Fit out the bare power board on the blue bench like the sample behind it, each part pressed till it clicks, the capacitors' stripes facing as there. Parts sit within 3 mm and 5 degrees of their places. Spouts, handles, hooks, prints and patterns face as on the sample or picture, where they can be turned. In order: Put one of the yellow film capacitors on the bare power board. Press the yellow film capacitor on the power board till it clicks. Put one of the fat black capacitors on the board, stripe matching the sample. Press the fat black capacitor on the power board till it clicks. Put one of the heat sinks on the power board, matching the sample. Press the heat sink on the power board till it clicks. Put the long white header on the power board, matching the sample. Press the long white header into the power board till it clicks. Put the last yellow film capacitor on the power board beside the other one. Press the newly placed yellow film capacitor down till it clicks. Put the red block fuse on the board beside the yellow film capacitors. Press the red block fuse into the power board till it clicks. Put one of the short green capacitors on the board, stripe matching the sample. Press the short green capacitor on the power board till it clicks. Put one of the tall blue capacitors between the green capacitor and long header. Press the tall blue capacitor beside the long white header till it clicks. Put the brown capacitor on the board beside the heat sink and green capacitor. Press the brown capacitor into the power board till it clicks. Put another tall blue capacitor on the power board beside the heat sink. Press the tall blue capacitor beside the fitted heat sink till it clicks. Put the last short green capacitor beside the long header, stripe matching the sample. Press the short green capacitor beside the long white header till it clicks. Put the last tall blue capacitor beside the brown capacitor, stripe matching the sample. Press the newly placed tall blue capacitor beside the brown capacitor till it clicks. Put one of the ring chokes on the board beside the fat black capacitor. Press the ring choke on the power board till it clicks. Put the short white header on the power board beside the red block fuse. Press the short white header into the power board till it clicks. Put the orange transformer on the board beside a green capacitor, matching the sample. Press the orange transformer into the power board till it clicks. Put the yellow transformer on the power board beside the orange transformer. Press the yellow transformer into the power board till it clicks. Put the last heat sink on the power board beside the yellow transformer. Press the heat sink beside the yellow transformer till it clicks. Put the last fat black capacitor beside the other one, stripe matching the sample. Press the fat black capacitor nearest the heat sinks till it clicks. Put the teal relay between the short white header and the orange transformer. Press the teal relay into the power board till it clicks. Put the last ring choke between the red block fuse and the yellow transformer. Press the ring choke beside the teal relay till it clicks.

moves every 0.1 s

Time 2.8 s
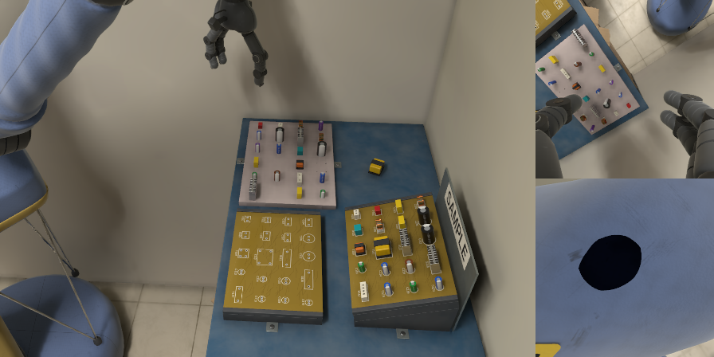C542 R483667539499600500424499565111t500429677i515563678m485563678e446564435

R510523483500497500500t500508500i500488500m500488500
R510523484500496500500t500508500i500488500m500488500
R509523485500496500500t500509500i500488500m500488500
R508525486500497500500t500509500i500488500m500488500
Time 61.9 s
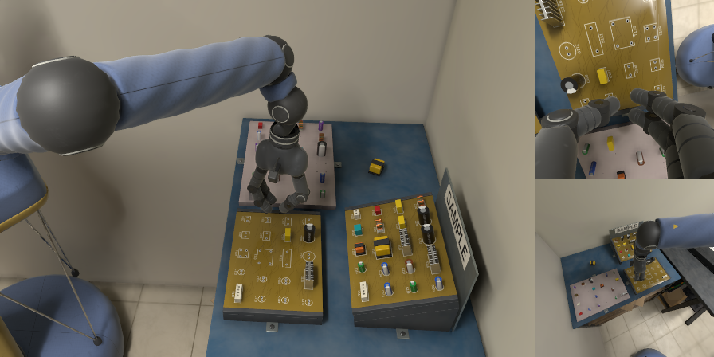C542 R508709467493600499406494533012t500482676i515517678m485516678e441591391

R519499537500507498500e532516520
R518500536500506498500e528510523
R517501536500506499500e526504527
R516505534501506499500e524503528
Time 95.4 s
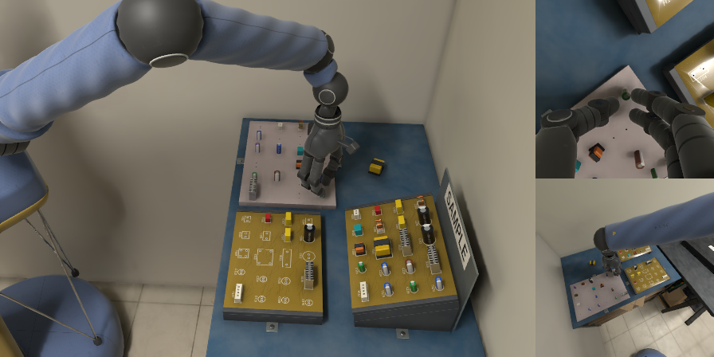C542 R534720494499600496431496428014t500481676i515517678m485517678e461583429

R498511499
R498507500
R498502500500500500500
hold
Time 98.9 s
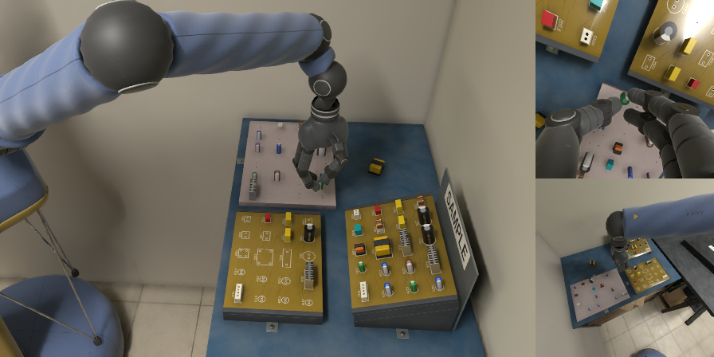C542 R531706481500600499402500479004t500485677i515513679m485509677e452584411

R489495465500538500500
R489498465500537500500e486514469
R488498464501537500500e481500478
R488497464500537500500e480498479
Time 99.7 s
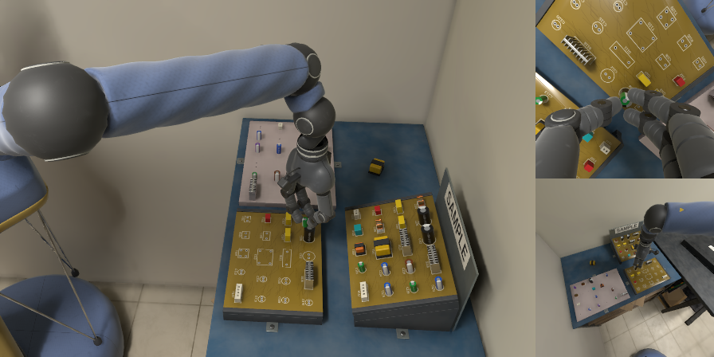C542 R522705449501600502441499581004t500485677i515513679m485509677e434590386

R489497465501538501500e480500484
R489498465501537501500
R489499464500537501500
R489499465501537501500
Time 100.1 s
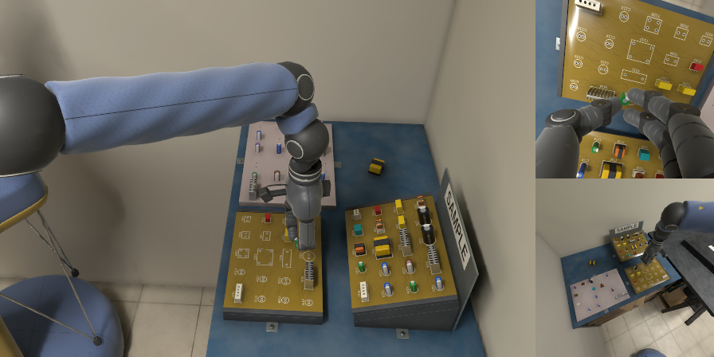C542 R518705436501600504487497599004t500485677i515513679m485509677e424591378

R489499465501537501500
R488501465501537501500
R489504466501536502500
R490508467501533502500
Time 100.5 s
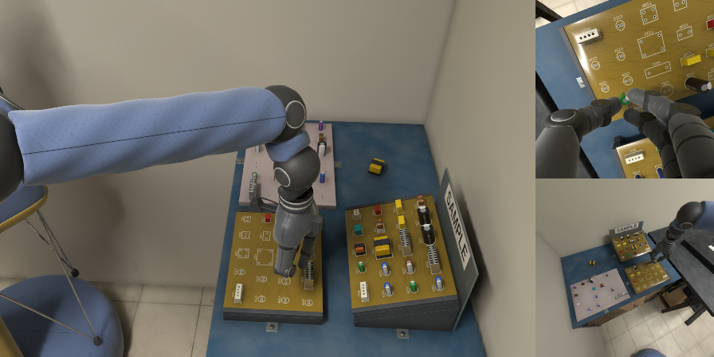C542 R513707418501600505549495587004t500485677i515513679m485509677e414595369

R492515476500526501500
R494521486500517501500
R497521495500509500500
R499516499500504500500
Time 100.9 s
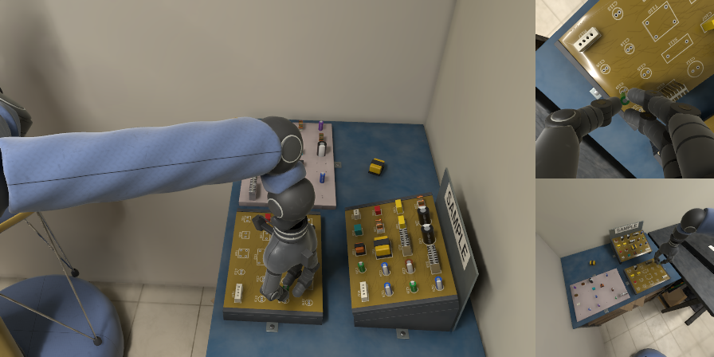C542 R511715411501600506572495569004t500485677i515513679m485509677e411600364

R499508501
R499502500
R499500500
hold
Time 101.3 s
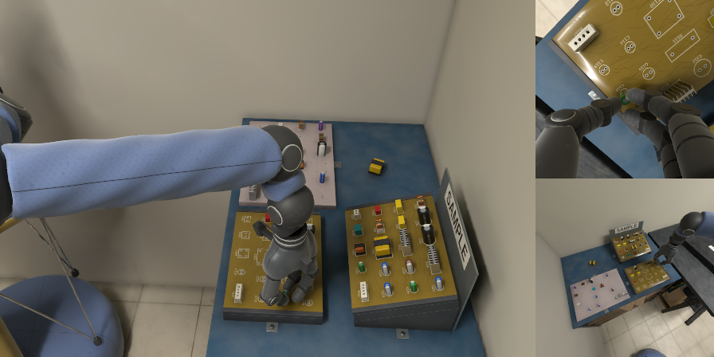C542 R511718411501600506573495569004t500485677i515513679m485509677e412601364

hold
hold
R499500502
R499501502500499500500
hold
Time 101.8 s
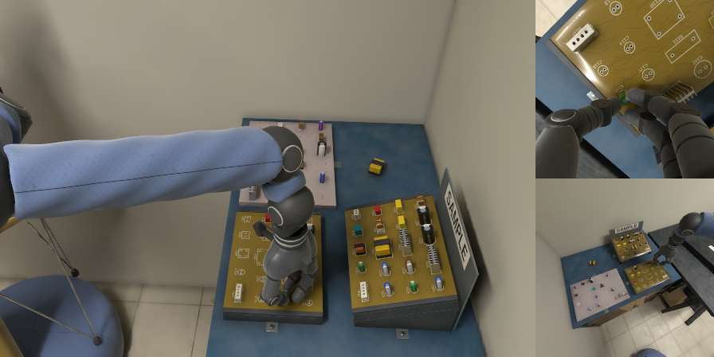C542 R511719411501600506572495569004t500485677i515513679m485509677e413602364

R499500501
R499501501
R499502501500499500500
R499502501500494500500
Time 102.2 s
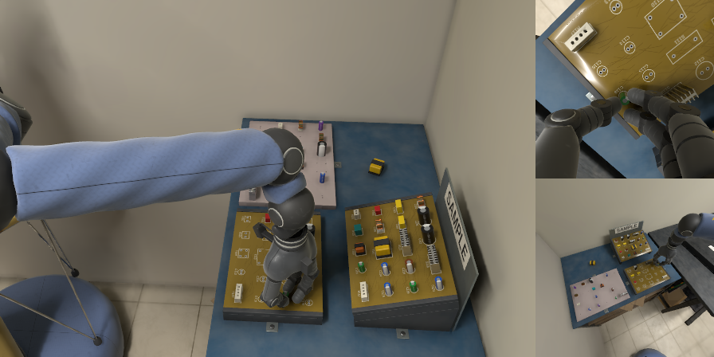C542 R512720411501600506571495571004t500485677i515513679m485509677e413602364

R499500501500491500500
R499499500500493499500
hold
hold
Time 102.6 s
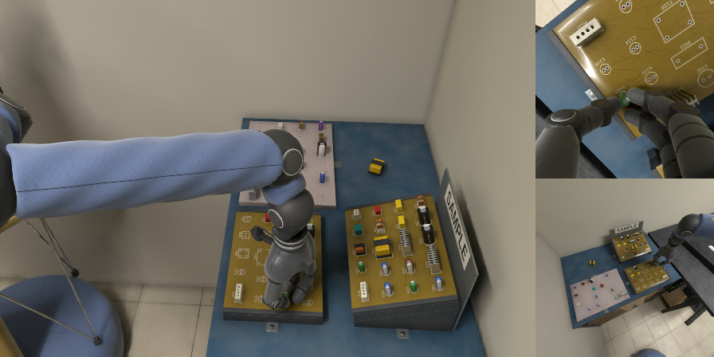C542 R511720411501600506565495576004t500485677i515513679m485509677e413601364

hold
Rt500501500i500497499
R499498501i500499500
Rt500499500i500501500m500501500
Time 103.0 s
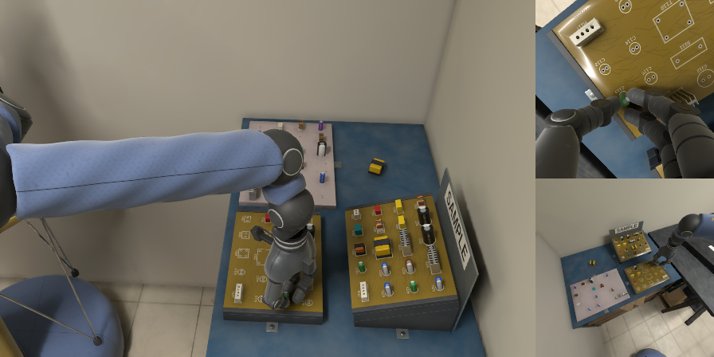C542 R512720411501600506565495576004t500484677i515513679m485509677e413601364

Rt500498500i500502500m500503500
Rt500496500i500504500m500504500
Rm500504500
Rt500499500i500504500m500505501
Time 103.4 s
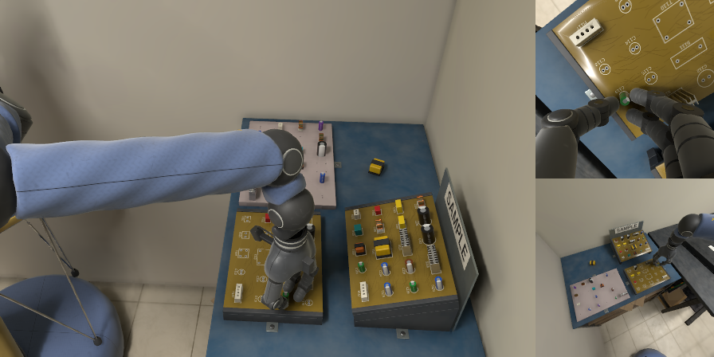C542 R512720411501600506565495576012t500481677i515517679m485513677e413601364

Ri500502500
Ri500501499
R499494501i500500499m500502500
R499489501
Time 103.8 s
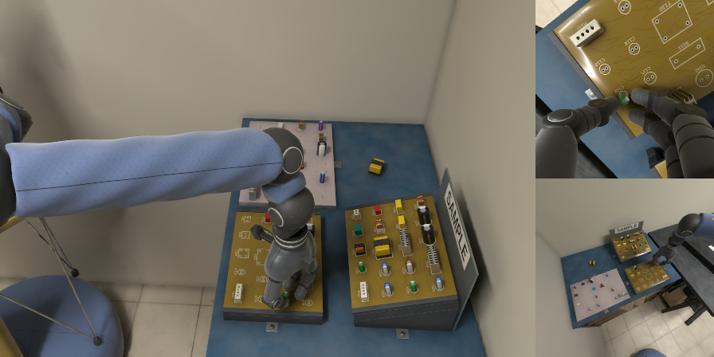C542 R512720411501600506565495576013t500481677i515518678m485516678e413601365

R499486501500500499500
R499486501500500498500
R499490501500500498500
hold
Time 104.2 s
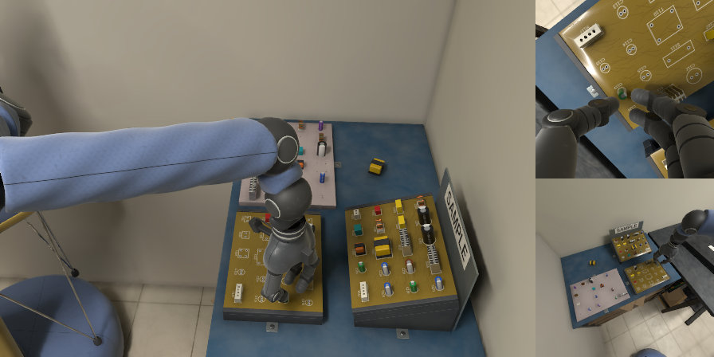C542 R512715412503600506564493576014t500481677i515518678m485517678e411599364

hold
hold
hold
R501498508500500499500
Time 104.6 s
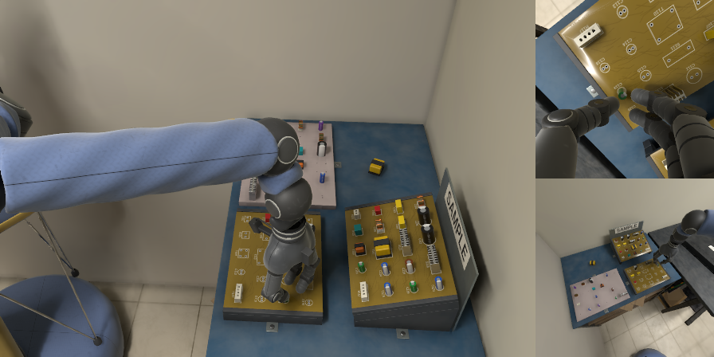C542 R512715412504600506564493576014t500481677i515518678m485517678e411599364

R502498514501501498500
R502500512
R501502506500500499500
R500503502
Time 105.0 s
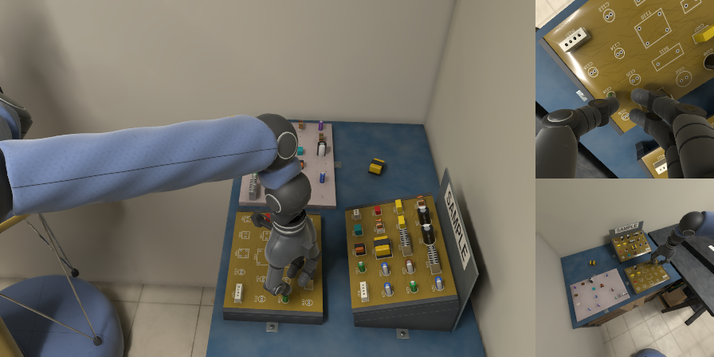C542 R513716416505600507565491576014t500481677i515518678m485517678e412601364

R498503501
R496504498
R495507496t500499500
R494511495t500497501
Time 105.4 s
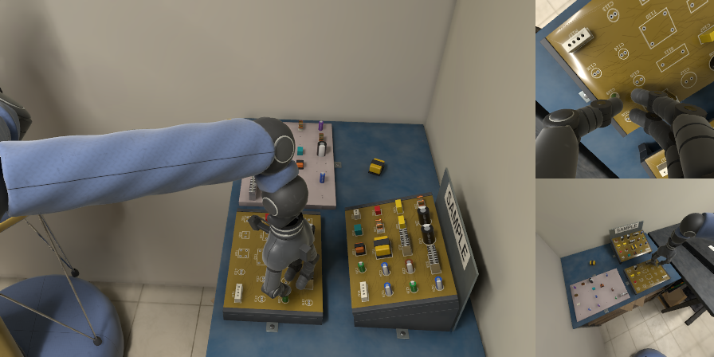C542 R512717415506600506565492576008t500487674i515518678m485517678e411601364

R494514495t500494502
R495516496t500490504
R496518498t500486507
R499516501t500481510
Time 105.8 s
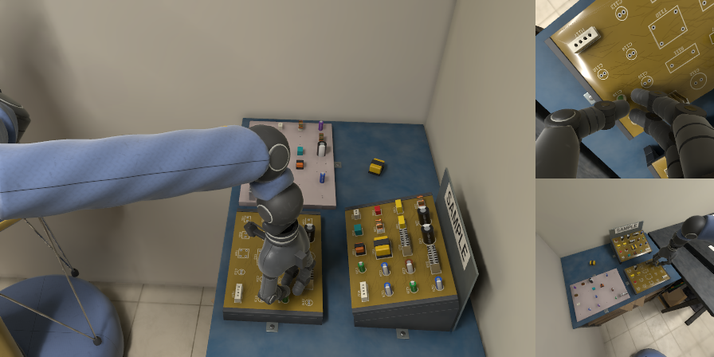C542 R510719413506600506565491576000t500495668i515518678m485517678e410601363

R501513504t500476512
R506506509t500473513
R509497512t500471513
R507491510t500472511
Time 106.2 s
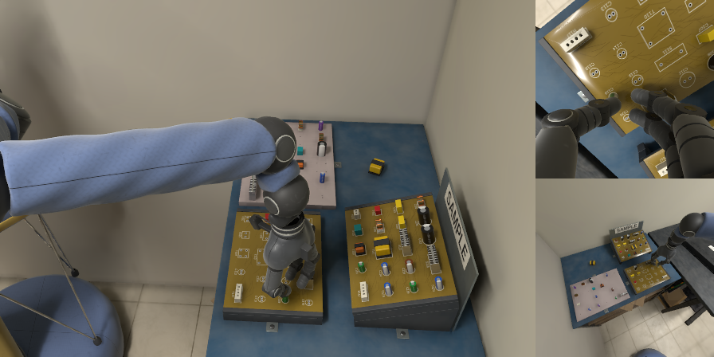C542 R513716416505600507565492576014t500481677i515518678m485517678e412601364

R503487505t500478507
R499489502
Rt500506498
R498496501t500516495
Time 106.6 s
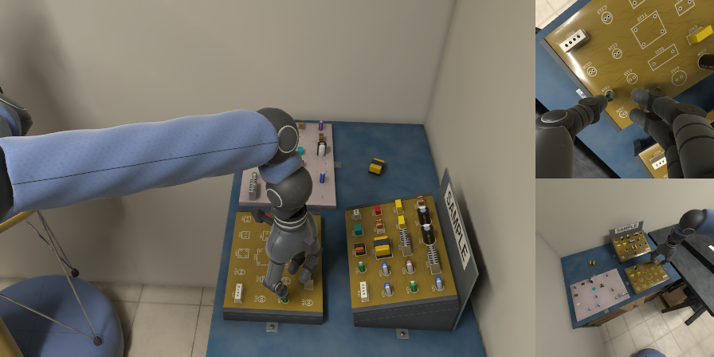C542 R513713417506600507565491576028t500467681i515518678m485517678e412600365

Rt500516495
Rt500510496
hold
R499496502
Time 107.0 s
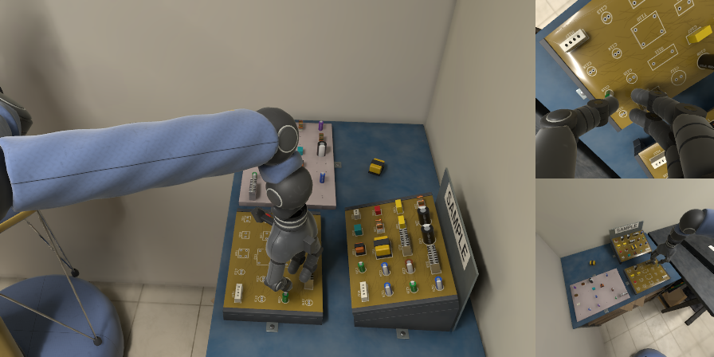C542 R514713417506600507565491576014t500481676i515518678m485517678e412600365

R498491504
R498488511500499500500
R499488522
R499490534499498501500
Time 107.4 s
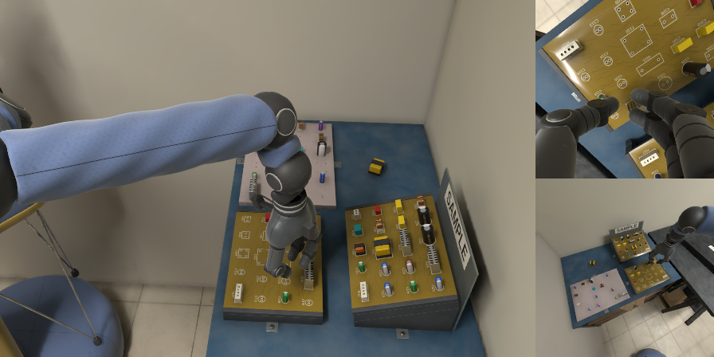C542 R513708424505600507564491576014t500481676i515518678m485517678e413599366

R498493544499498501500
R498496550500498500500
R498497552500497501500
R498498553500497501500
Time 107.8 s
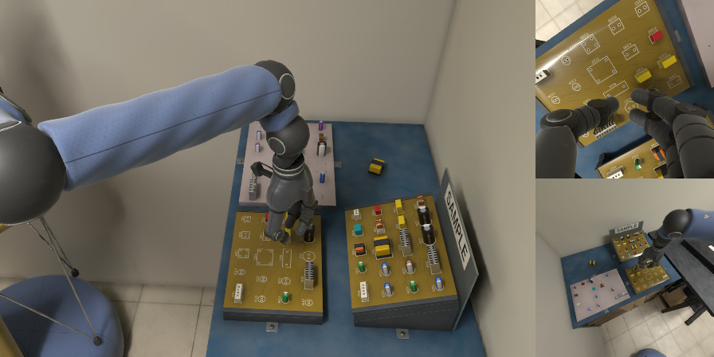C542 R513707445504600505561493579014t500481676i515518678m485517678e424602371

R498499554500497501500
R497499552500497500500
R497499551500497500500
R497499546500498501500e531511520
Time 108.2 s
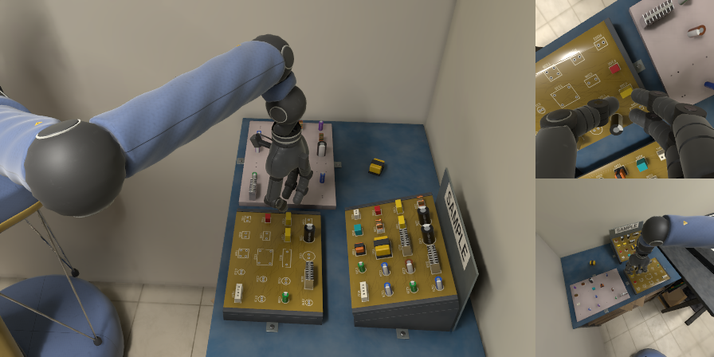C542 R512707468503600504557495582014t500481676i515518678m485517678e440607379

R498499540501498501500e527509519
R498499536e526517515
R498498533501498500500e524515516
R498499532500498500500e518498520
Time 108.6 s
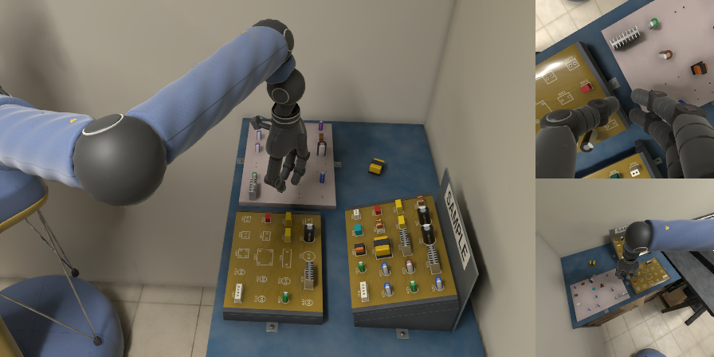C542 R512707484502600505555495583014t500481676i515518678m485517678e451611387

R498498532e511477527
R498498531500499500500e505466530
R497497535501498500500e503459537
R498497539501497500500e503457543
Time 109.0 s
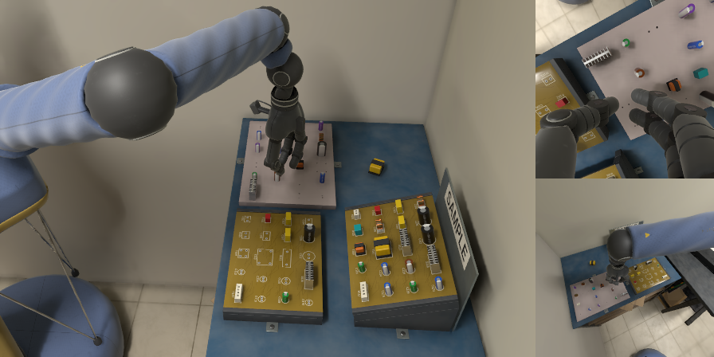C542 R511707499502600503553496585014t500481676i515518678m485517678e454595403

R498498543501497500500e508470543
R498499547501498501500e514485541
R499500549501498501500
R498502548501498500500
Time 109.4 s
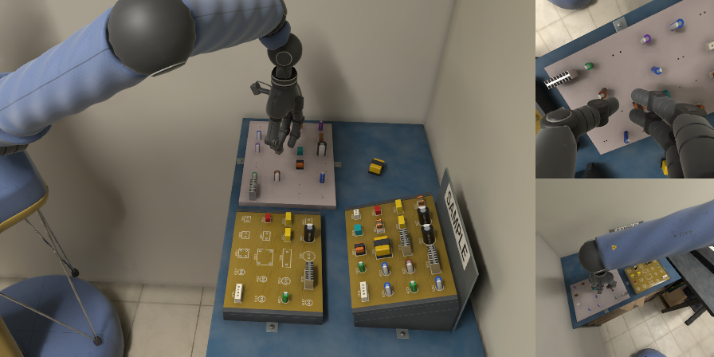C542 R511708517500600503551498586014t500481676i515518678m485517678e459584424

R497506543501498500500
R498509533501498500500
R499511523501498500500
R499513513
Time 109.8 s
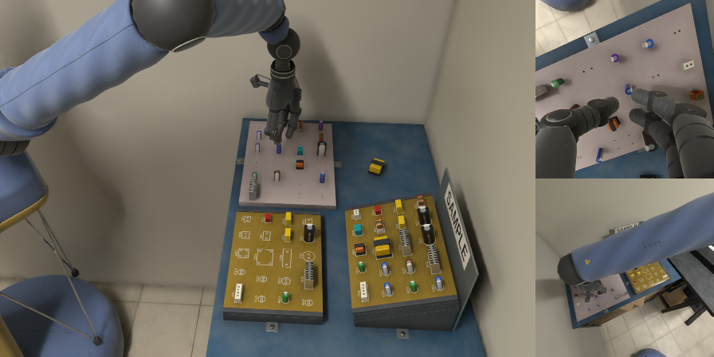C542 R510713533499600502548498588014t500481676i515518678m485517678e465583439

R499510506
R498505501
hold
hold
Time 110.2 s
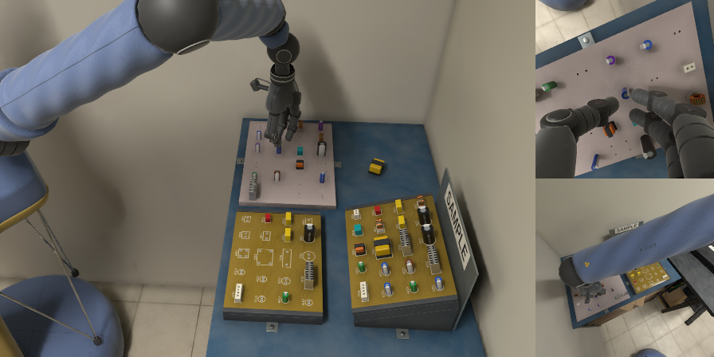C542 R510716534500600503548498588014t500481676i515518678m485517678e466584440

hold
R499499500
hold
hold
R499502500
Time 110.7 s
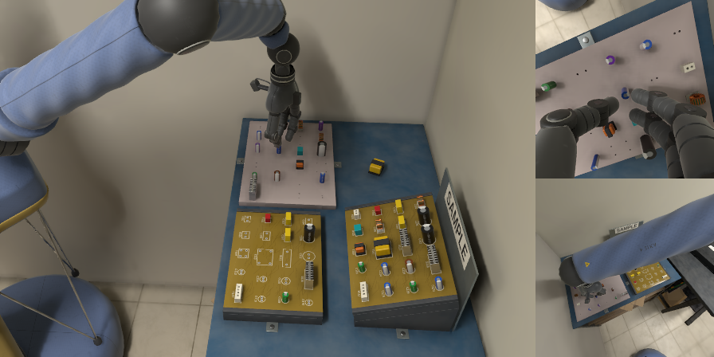C542 R510716534500600503548497588014t500481676i515518678m485517678e466584440

R499506500
R500511500
R500513500
R499512500
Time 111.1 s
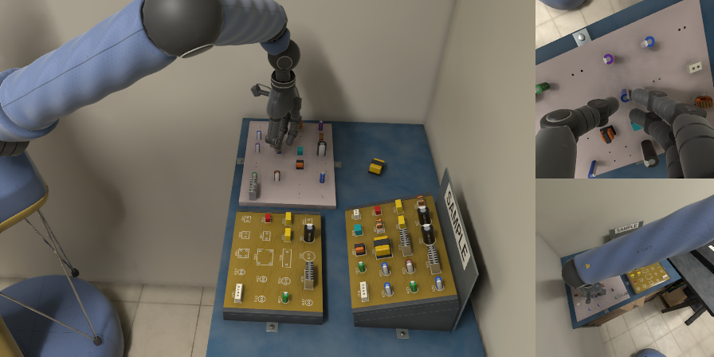C542 R511720534500600503548497588014t500481676i515518678m485517678e468587441

R498508500
hold
hold
hold
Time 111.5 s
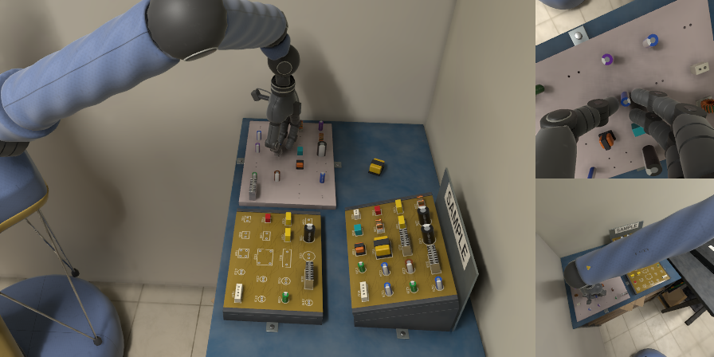C542 R511723534500600503548497588014t500481676i515518678m485517678e469588441

R499499500
Rt500504500i500496500m500496500
Ri500495500m500495500
Rt500504500
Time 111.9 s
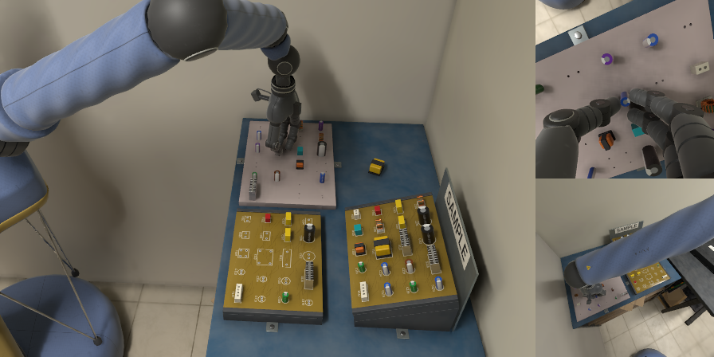C542 R511724534500600503548497588008t500484676i515515678m485514678e469588441

Rt500504500i500495500m500495500
Rt500499500i500501500m500495500
Rt500499500i500501500m500495500
Rt500502499i500498499m500500499
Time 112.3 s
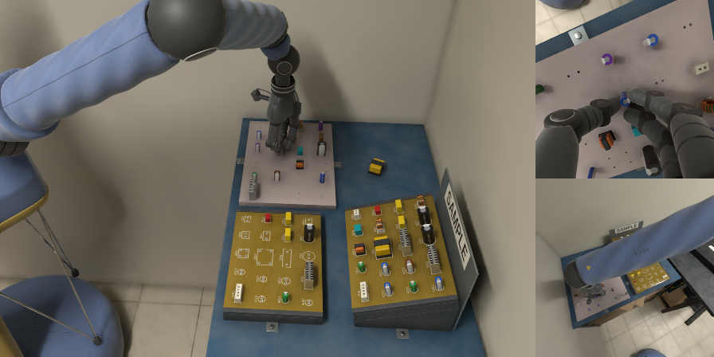C542 R511724534500600503548497588006t500484677i515515678m485509678e469588441

Rt500504499i500496499m500500499
hold
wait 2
Ri500496499
hold
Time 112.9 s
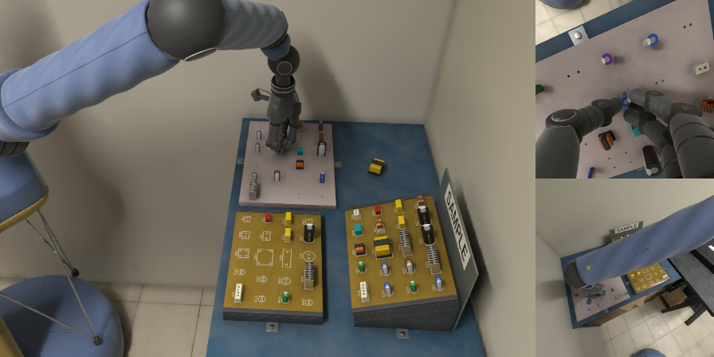C542 R511724534500600503548497588003t500486676i515514678m485509677e469588441

R498494500
R498490500
R499486500
R499485500
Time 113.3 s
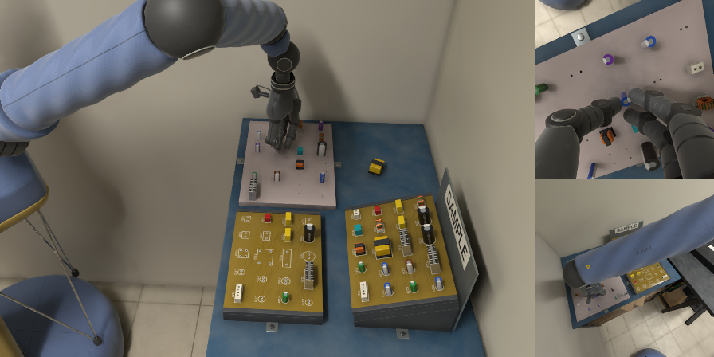C542 R511720534500600503548497588003t500486676i515514679m485509677e468586441

R499489500
hold
hold
hold
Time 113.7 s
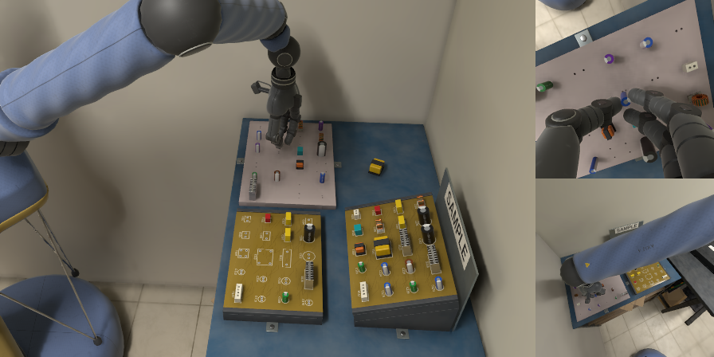C542 R511718534500600503548497588003t500486676i515514679m485509677e467585441

R498493499500498500500
R497486496500495500500
R497481489500488499500
R496480479499480499500
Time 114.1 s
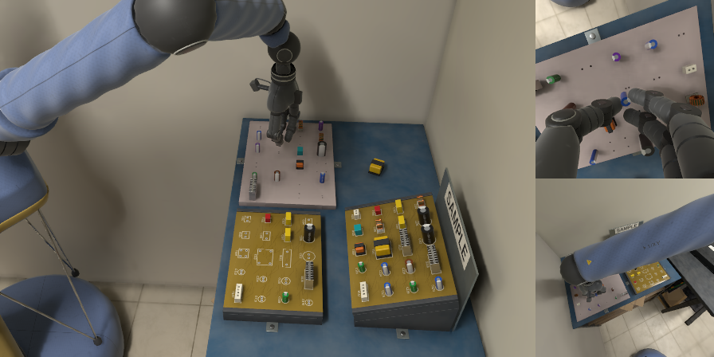C542 R510714532500600503539497592003t500486676i515514679m485509677e464583438

R494483467499474500500
R494488458499469500500
R494493453498466499500e480493470
R493496451498465499500e479493472
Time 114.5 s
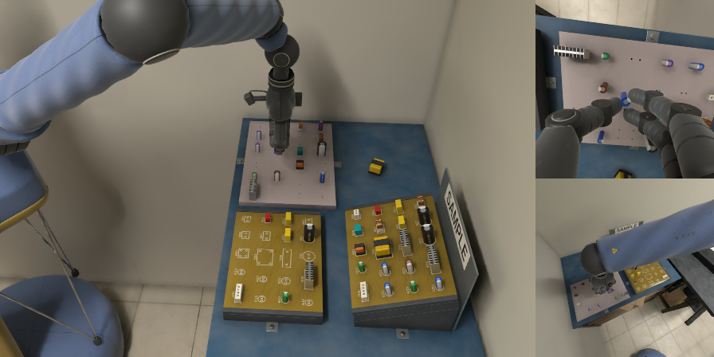C542 R508709514499600502494498600003t500486676i515514679m485509677e456580424

R492497451498465500500e479494473
R492499451498465500500e479494474
R493499451498464499500
R493498450498464500500
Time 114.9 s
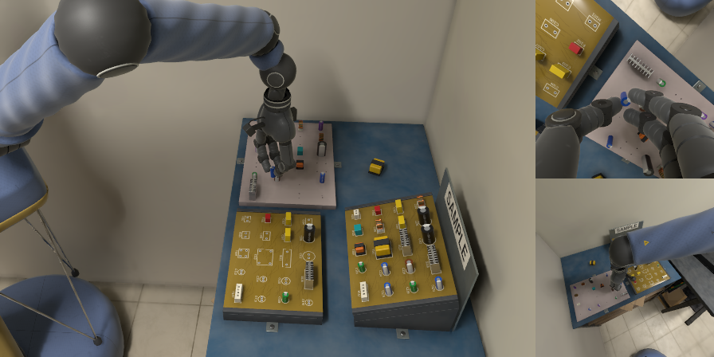C542 R506709493499600501443499582003t500486676i515514679m485509677e445577411

R493498449497464500500
R493498450497464500500
R493498450498463500500e474487489
R493498450498464501500
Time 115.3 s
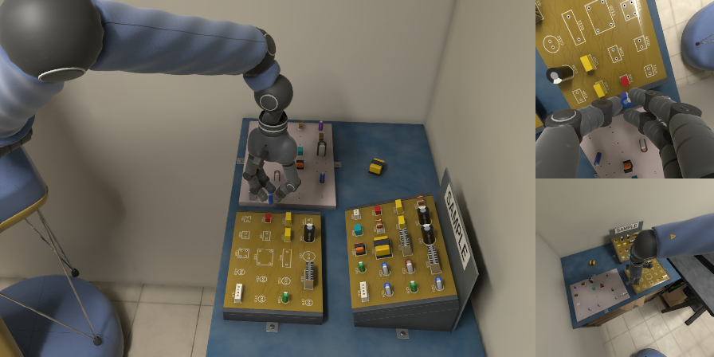C542 R503709470499600499408500540003t500486676i515514679m485509677e432572402

R493498450498464501500
R493498450498464501500
R493498451498464501500
R492498450498464501500
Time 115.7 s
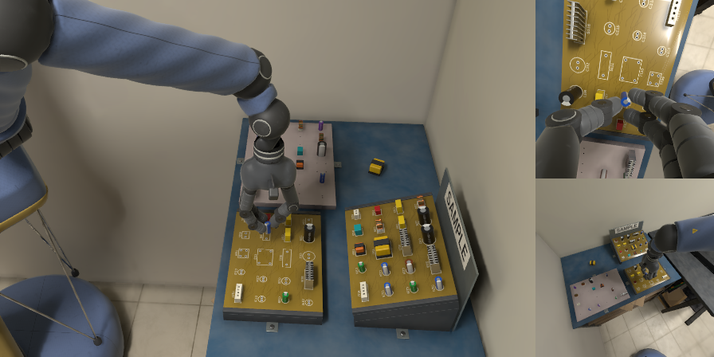C542 R501709448499600496401498486003t500486676i515514679m485509677e420566398

R492498450498464501500
R493498450498464501500
R494500453498466502500e487506485
R493504455498469502500e490523466
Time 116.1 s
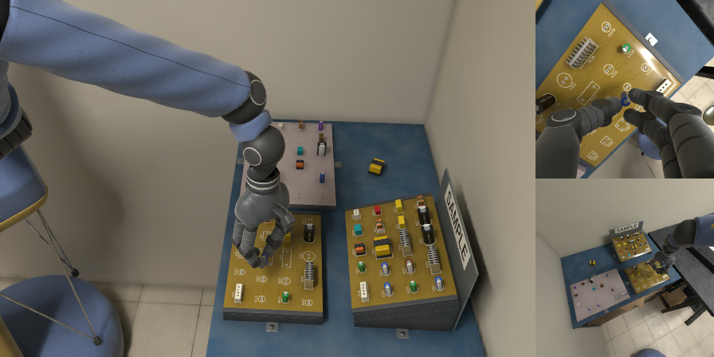C542 R498709426499600494422495437003t500486676i515514679m485509677e410563395

R494511465499475502500e495532461
R496514474499481501500e501526473
R497515488498489501500e507517488
R498512498498496500500e510510496
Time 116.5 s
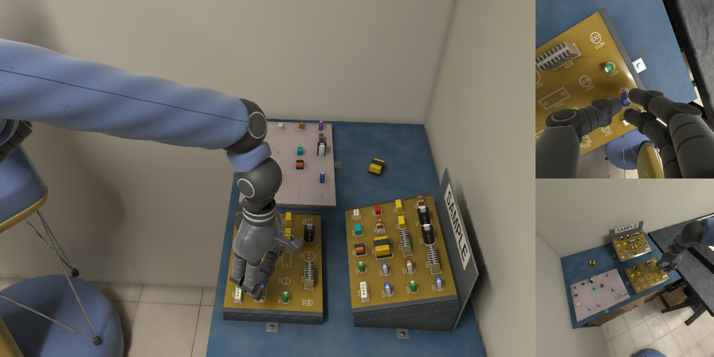C542 R497715414499600494444494418003t500486676i515514679m485509677e408573383

R499508502499499500500e510507499
R499503501
hold
hold
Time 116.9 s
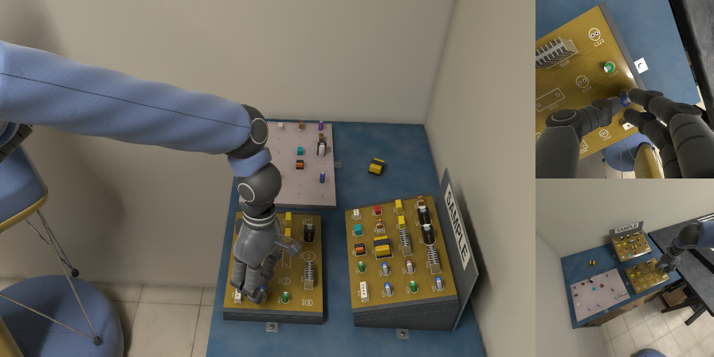C542 R497717415499600493444493417003t500486676i515514679m485509677e410574383

hold
R499500501
R499501500
R499502500500500499500
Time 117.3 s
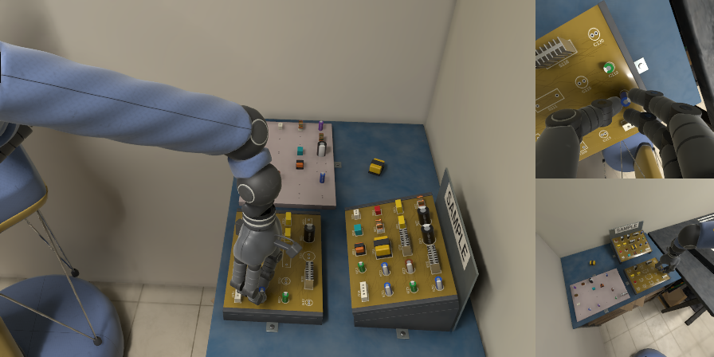C542 R497718414499600493444493417003t500486676i515514679m485509677e410574383

R498503500
R498502500500495500500
R498500500500491500500
R498499500500493500500
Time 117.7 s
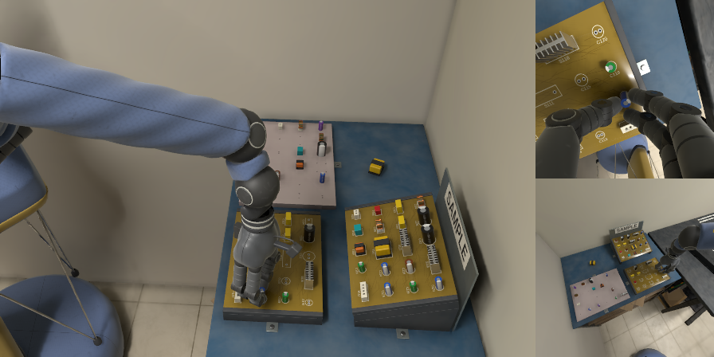C542 R496719414500600493451493413003t500486676i515514679m485509677e410574383

hold
hold
hold
R499496501
